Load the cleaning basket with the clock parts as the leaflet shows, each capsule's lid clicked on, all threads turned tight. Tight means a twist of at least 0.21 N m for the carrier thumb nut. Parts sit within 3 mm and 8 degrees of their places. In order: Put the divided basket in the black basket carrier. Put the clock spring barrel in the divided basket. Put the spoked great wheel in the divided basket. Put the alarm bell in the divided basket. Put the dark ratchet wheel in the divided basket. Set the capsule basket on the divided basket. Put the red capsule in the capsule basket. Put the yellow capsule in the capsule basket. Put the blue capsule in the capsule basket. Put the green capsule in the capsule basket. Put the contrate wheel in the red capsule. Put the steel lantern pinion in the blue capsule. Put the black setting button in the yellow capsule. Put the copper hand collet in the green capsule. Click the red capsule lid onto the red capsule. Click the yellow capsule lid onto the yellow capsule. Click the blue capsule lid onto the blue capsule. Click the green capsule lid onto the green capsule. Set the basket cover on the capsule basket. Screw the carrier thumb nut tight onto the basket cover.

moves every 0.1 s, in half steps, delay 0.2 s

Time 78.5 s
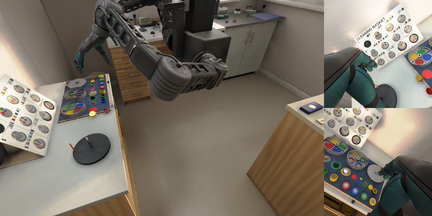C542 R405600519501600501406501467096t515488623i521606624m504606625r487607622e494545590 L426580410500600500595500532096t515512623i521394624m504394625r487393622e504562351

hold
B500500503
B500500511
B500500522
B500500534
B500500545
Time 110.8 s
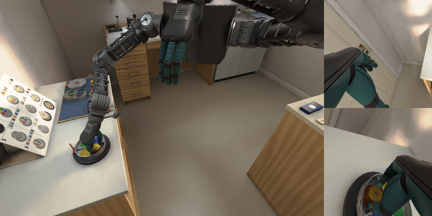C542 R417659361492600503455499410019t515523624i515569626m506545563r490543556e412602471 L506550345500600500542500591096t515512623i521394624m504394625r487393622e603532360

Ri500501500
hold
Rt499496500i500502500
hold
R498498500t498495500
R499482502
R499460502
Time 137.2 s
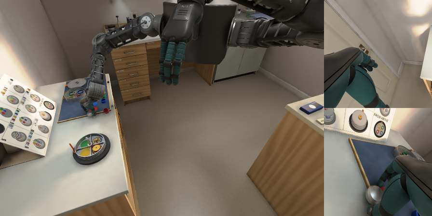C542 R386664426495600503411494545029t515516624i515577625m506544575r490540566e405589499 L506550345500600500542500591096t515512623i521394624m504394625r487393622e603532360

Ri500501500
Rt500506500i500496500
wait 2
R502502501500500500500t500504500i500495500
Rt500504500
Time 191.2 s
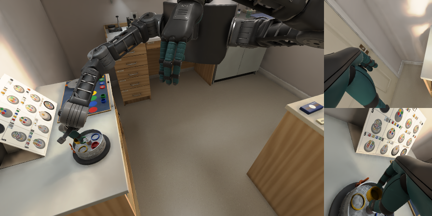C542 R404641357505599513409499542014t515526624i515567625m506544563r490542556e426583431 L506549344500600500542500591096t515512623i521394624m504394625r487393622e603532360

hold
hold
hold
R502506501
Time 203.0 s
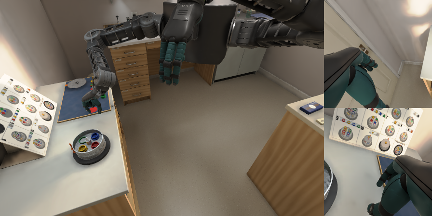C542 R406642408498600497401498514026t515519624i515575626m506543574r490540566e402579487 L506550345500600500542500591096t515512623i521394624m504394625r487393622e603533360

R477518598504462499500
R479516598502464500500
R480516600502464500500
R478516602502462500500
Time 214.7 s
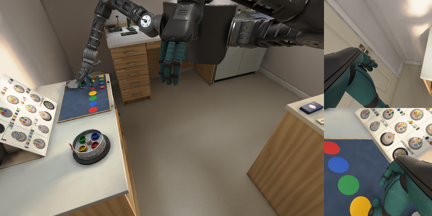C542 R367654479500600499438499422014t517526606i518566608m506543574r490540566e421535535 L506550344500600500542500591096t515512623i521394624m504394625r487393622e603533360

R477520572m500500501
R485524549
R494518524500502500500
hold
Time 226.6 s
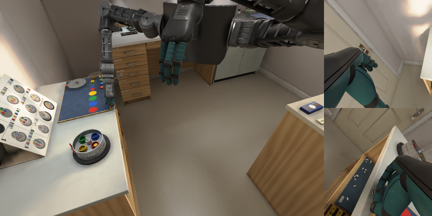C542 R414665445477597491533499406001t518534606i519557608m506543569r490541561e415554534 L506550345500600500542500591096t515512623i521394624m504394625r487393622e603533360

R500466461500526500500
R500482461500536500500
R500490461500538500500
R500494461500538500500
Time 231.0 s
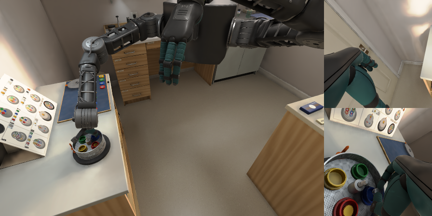C542 R413651375514597520420499560001t518534606i519558608m506544568r490541561e419574436 L506550345500600500542500591096t515512623i521394624m504394625r487393622e603532360

R502514501
R500510500
R500508500
R500506500500502500500
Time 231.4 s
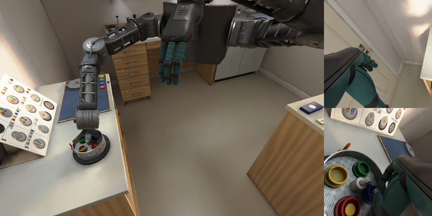C542 R413653375514597520420499560001t518534606i519558608m506544568r490541561e420575435 L506550345500600500542500591096t515512623i521394624m504394625r487393622e603533360

hold
R500502500
Ri500497499
hold
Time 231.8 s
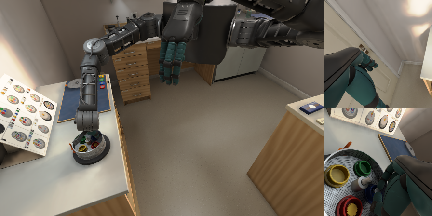C542 R413654375514597520421499561001t518534606i519558608m506544568r490541561e420576435 L506550345500600500542500591096t515512623i521394624m504394625r487393622e603533360

hold
R500500500
R500498500
hold
hold
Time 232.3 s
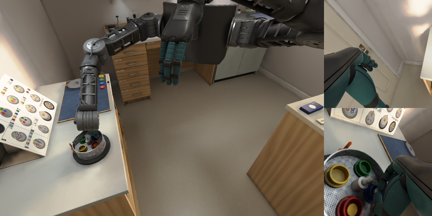C542 R413654375514597520421499561001t518534606i518558608m506544568r490541561e420576435 L506550345500600500542500591096t515512623i521394624m504394625r487393622e603532360

hold
Rt500501500i500498499
Rt500501500i500499500
Rt500498500i500502500
Rt500495501i499505500
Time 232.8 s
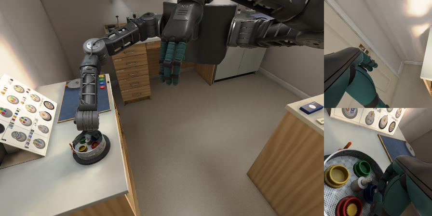C542 R413654375514597520421499561001t518534606i518557609m506544568r490541561e420576435 L506550345500600500542500591096t515512623i521394624m504394625r487393622e603532360

Rt500496501
Rt500499500i500504500m500500502r500500502
Rm500499503r500499503
Ri500500499m500500504r500499504
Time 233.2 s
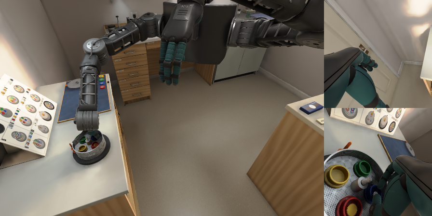C542 R413654375514597520421499561008t518530607i518562609m506544568r490541561e420576435 L506550345500600500542500591096t515512623i521394624m504394625r487393622e603532360

R500490502t500501500m500500503
R501470506m500500503r500500502
R496460524500494500500
R489466554500484500500
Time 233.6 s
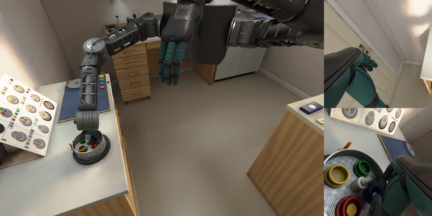C542 R413654375514597520421499561007t518531606i518563608m506544572r490540565e420575435 L506550345500600500542500591096t515512623i521394624m504394625r487393622e603533360

R485482578500474500500e445468578
R484498584500466500500
R487504581500462500500
R489508579501462498500
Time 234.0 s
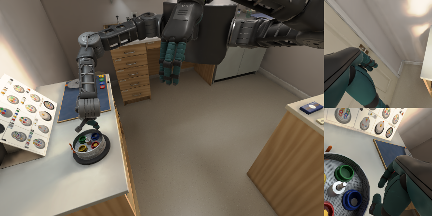C542 R411647385511597521414499552007t518531607i518563608m506543574r490540566e411570446 L506550345500600500542500591096t515512623i521394624m504394625r487393622e603533360

R488508577501462498500
R487508573500462500500
R487506571500462500500
R487506571500462500500
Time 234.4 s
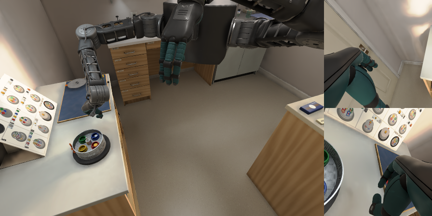C542 R408648402506597523403500526007t518531607i518563608m506543574r490540566e403567465 L506550345500600500542500591096t515512623i521394624m504394625r487393622e603533360

R488506569500462498500
R490508566500460498500
R490508566500460500500
R488506567500462500500
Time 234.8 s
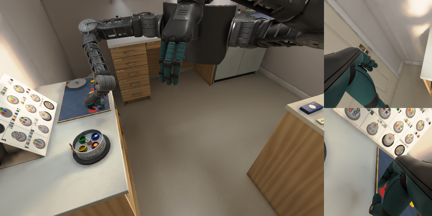C542 R405649417499597524400500497007t518531607i518563608m506543574r490540566e400566485 L506550345500600500542500591096t515512623i521394624m504394625r487393622e603533360

R490506566498462499500
R490506566498462499500
R490506566500462500500
R489506565500462500500
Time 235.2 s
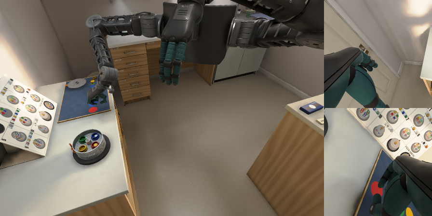C542 R403650431493597522405501469007t518531607i518563608m506543574r490540566e403566509 L506550345500600500542500591096t515512623i521394624m504394625r487393622e603533360

R489506565498462499500e567494611
R488506567498462499500e576494607
R489506565498460499500
R489508565500460500500
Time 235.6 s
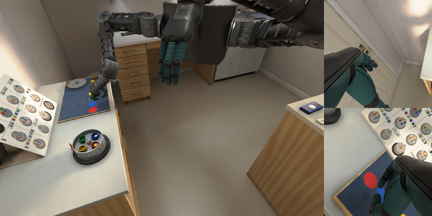C542 R400651445488597519418501443007t518531607i518563608m506543574r490540566e414565533 L506550344500600500542500591096t515512623i521394624m504394625r487393622e603532360

R487506565500462500500
R487506565498462499500
R488504567498462499500
R488504567498462500500
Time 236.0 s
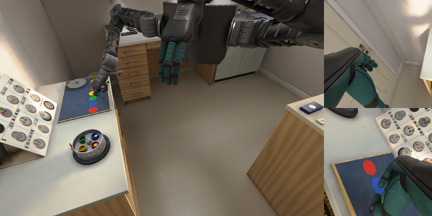C542 R398653459484598515437501422007t518531607i518563608m506543574r490540566e429560550 L506550345500600500542500591096t515512623i521394624m504394625r487393622e603532360

R486504567498460500500
R486506567500460500500
R486506569500462498500
R486504567498462499500
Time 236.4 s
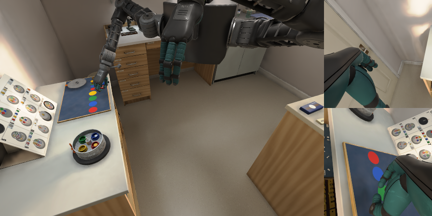C542 R395654473481598508462501407007t518531607i518563608m506543574r490540566e437546554 L506550345500600500542500591096t515512623i521394624m504394625r487393622e603532360

R486504569498462499500
R487506573500462500500
R486508576500460500500
R485508578500460498500
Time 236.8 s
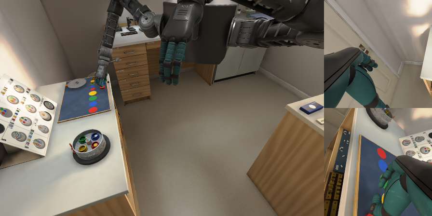C542 R392655487480598502490500401007t518531607i518563608m506543574r490540566e435533548 L506550345500600500542500591096t515512623i521394624m504394625r487393622e603532360

R485510582500462498500
R486512584500462498500
R487520571500470500500
R490530550502484500500
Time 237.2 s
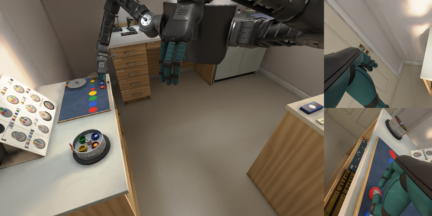C542 R389657504481598496519499402007t518531607i518563608m506543574r490540566e431531544 L506550345500600500542500591096t515512623i521394624m504394625r487393622e603532360

R494528526502494500500
R499516511
hold
hold
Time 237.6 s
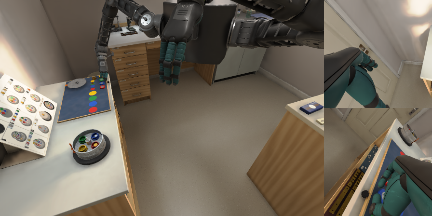C542 R387662515482598493533499406007t518531607i518563608m506543574r490540566e427537543 L506550345500600500542500591096t515512623i521394624m504394625r487393622e603532360

hold
R508516498t500498500i500502500
R514532499
R512536499
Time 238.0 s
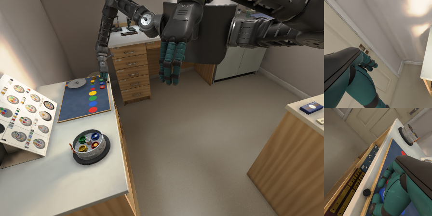C542 R387663516482598493533500406007t518531607i518563608m506543574r490540566e427537543 L506550345500600500542500591096t515512623i521394624m504394625r487393622e603532360

R504528501
R500516500
hold
hold
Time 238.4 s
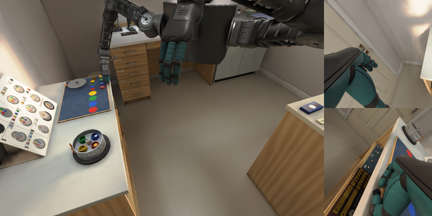C542 R389669516482598493533500406009t518530606i518565608m506543574r490540566e425541543 L506550345500600500542500591096t515512623i521394624m504394625r487393622e603532360

hold
Rt499505500i500495500
hold
Rt500504500i501495500
Ri501495500
Rt500498499i500499499
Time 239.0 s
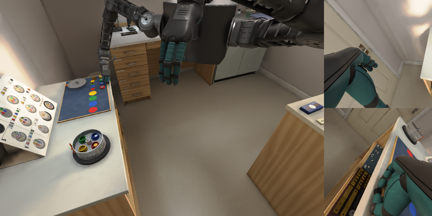C542 R389669516482598493533500406004t517533607i518561608m506543574r490540566e425542542 L506550345500600500542500591096t515512623i521394624m504394625r487393622e603532360

Rt500499498i500499498m500500497r500500498
Rt500502499i500497499r500500497
Ri500498500m500500497r500500497
R500488500i500498500m500500497r500500497
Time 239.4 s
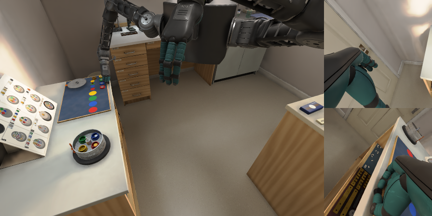C542 R389669516482598493533500406004t517532606i518559607m507544573r490540565e425542542 L506550345500600500542500591096t515512623i521394624m504394625r487393622e603532360

R500468500t501503499r500501498
R501448487500502500500m500500498
R503434462500504500500i500497499
R508440434500514500500
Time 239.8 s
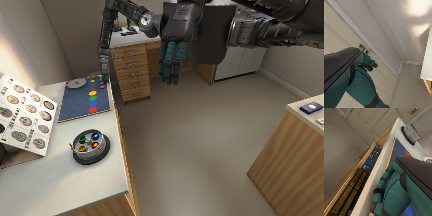C542 R389665515482598494533500406003t518533606i518559608m507544569r490541561e426540543 L506550345500600500542500591096t515512623i521394624m504394625r487393622e603532360

R508462409498526500500
R511480396498534499500
R511488396498538499500
R510490401500538500500
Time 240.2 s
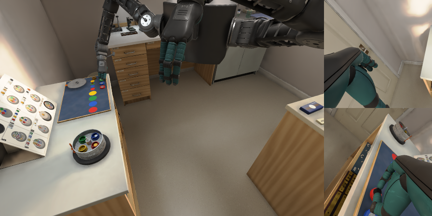C542 R390655500481598496520500402003t518533606i518558608m507544568r490541561e431529542 L506550345500600500542500591096t515512623i521394624m504394625r487393622e603532360

R509490405500538500500
R510490407498538500500
R508490409498538500500
R509492411500538500500
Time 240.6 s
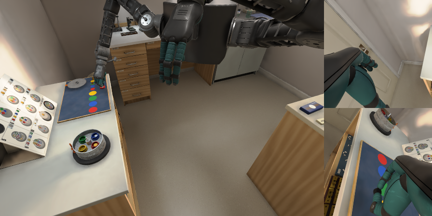C542 R392653479481598501491500400003t518533606i518558608m507544568r490541561e432530543 L506550345500600500542500591096t515512623i521394624m504394625r487393622e603532360

R509492413500538500500e485576514
R507492414500536500500e473578500
R506492416500538500500e458568480
R508490416500538500500e447560460
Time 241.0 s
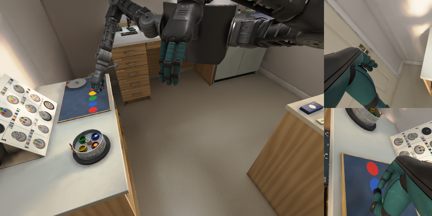C542 R394651461482598506464500407003t518533606i518558608m507544568r490541561e430544548 L506550345500600500542500591096t515512623i521394624m504394625r487393622e603533360

R506490416500538502500
R506492418500538502500
R506492418500538502500
R506492418500538500500
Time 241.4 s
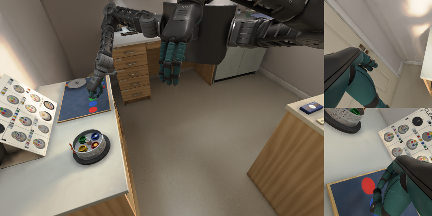C542 R396649443484598511440500420003t518533606i518558608m507544568r490541561e420557540 L506550345500600500542500591096t515512623i521394624m504394625r487393622e603533360

R506490418500538500500
R506490418500538502500
R508492416500536502500t499502499r500500499
R507492414500536500500
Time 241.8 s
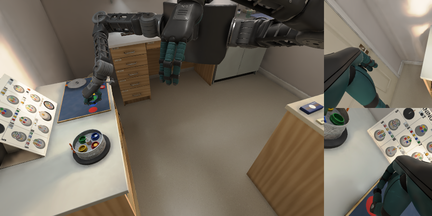C542 R397647426488598515420499440003t518533606i518558608m507544568r490541561e407564520 L506550345500600500542500591096t515512623i521394624m504394625r487393622e603532360

R508492416500538500500e480510379
R507490414500538500500e490510379
R507488412500538500500e500510378
R509492411502538500500
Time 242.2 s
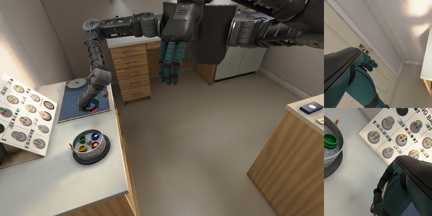C542 R399645408492598518406499465002t517533606i518558608m507544568r490541560e400568495 L506550345500600500542500591096t515512623i521394624m504394625r487393622e603532360

R508490409500536502500
R507490405500536502500
R509490403500538500500
R508490399500538500500
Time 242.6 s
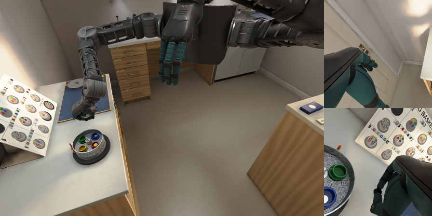C542 R401643389497598520400498492002t517533606i518558608m507544568r490541560e402571469 L506550345500600500542500591096t515512623i521394624m504394625r487393622e603532360

R507490395498536500500e563508381
R507504403498530500500e570508392
R507526420499518502500
R504546450500508502500
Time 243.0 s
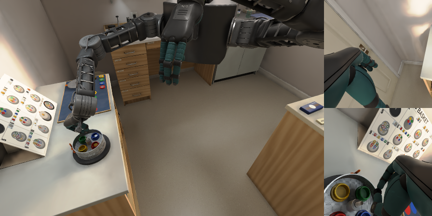C542 R403642367503598520402499519002t517533606i518558608m507544568r490541560e413574444 L506550345500600500542500591096t515512623i521394624m504394625r487393622e603532360

R500548477
R497536495
R496516501498500500500
hold
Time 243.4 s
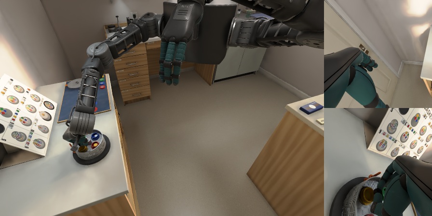C542 R405650358504598520403498525002t517533606i518558608m507544568r490541560e425578430 L506550345500600500542500591096t515512623i521394624m504394625r487393622e603532360

hold
hold
R501506498
R501512496
R501514496
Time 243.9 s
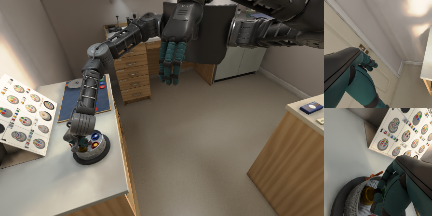C542 R404651358504598519403499525002t517533606i518558608m507544568r490541560e426579430 L506550345500600500542500591096t515512623i521394624m504394625r487393622e603532360

R500512498
R500508500
R500506500
hold
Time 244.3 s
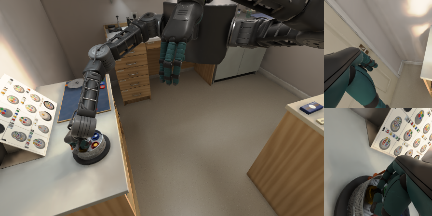C542 R404654357504598519403499525002t517533606i518558608m507544568r490541560e427581429 L506550345500600500542500591096t515512623i521394624m504394625r487393622e603532360

hold
hold
Rt500501500i500498499
Rt500499500i500499500
Rt500498500i500502500
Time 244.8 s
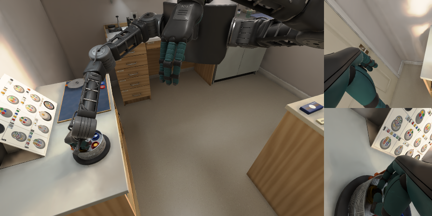C542 R404654357504598519403499525002t517533606i518558608m507544568r490541560e427581429 L506550345500600500542500591096t515512623i521394624m504394625r487393622e603532360

Rt500497501i500503500
Rt500498500
Rt500500499i499503500m500500501r500500501
R500490500t500501499m500500503r500499503
